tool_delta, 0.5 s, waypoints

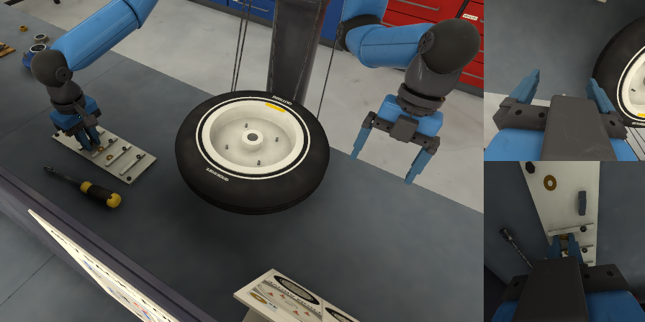R -377 611 556, 1 100 0, 53 0 85, 17. L 279 455 374, -13 97 -21, -85 0 53, 94. Base. Camera 638, 2 77 64, 100 -3 0

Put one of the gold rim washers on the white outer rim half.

R442518405499501489483 L500500500500500500501 B500500500
